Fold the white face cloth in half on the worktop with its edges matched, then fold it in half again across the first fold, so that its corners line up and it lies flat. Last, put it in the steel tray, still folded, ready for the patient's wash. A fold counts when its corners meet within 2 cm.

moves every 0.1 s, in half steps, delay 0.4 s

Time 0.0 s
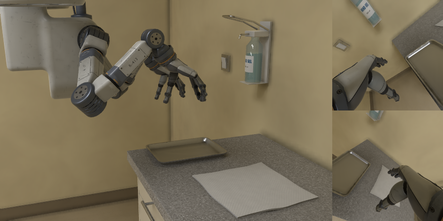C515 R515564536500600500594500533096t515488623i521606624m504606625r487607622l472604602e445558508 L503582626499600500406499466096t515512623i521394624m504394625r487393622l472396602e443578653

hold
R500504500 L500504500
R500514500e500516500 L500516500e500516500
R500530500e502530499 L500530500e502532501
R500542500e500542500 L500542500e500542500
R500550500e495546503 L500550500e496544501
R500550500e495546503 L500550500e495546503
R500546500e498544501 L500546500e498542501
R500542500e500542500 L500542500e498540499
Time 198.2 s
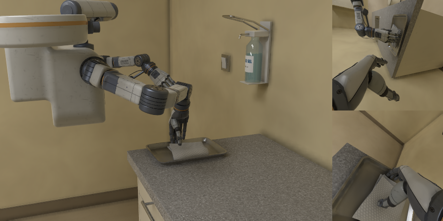C515 R510621589507595469478531592080t515500624i521594626m504594625r488595621l473595607e491561521 L505589662566574514479500598096t515512623i520396625m504393625r488393622l472397603e416558717

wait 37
R499500504
R499500510502500501500
R498496512
R497490510
R496472505
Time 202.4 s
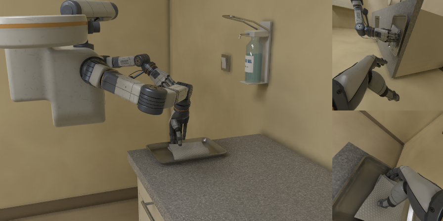C515 R510621588507595469478531592080t515500624i521594626m504594625r488595621l473595607e490561520 L505589662566574514479500598096t515512623i520396625m504393625r488393622l472397603e416558717

R496452499
R495436482
R494428465502502501500
R492432443510506503500
R490440428515510505500
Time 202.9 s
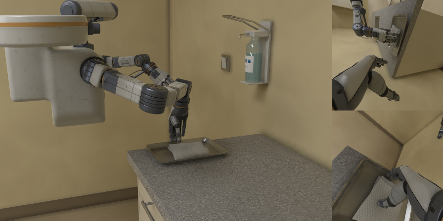C515 R510615590507595470478530593080t515500624i521594626m504594625r488595621l473595607e491560521 L505589662566574514479500598096t515512623i520396625m504393625r488393622l472397603e416558717

R489444419516512503500
R487446417514512502500
R489448419513510504500
R491452424513510504500
R494460438511508503500
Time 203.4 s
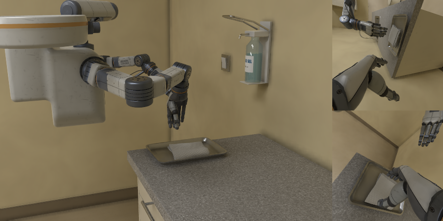C515 R507598577505598478483522596080t515500624i521594626m504594625r488595621l473595607e481553510 L505589662566574514479500598096t515512623i520396625m504393625r488393622l472397603e416558717

R493468452508506502500
R495482474
hold
hold
hold
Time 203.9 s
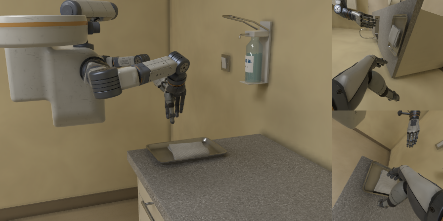C515 R504585557501600491491509599080t515500624i521594626m504594625r488595621l473595607e459544498 L505589662566574514479500598096t515512623i520396625m504393625r488393622l472397603e416558717

hold
hold
hold
hold
hold
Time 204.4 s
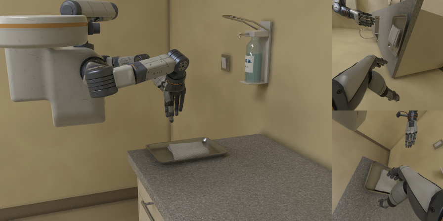C515 R504584555501600491492509599080t515500624i521594626m504594625r488595621l473595607e456543498 L505589662566574514479500598096t515512623i520396625m504393625r488393622l472397603e416558717

hold
hold
hold
hold
hold
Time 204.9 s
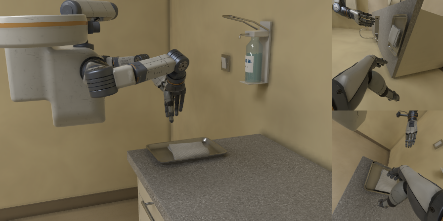C515 R504584555501600491492509599080t515500624i521594626m504594625r488595621l473595607e456543498 L505589662566574514479500598096t515512623i520396625m504393625r488393622l472397603e416558717

hold
hold
hold
hold
hold
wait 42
done
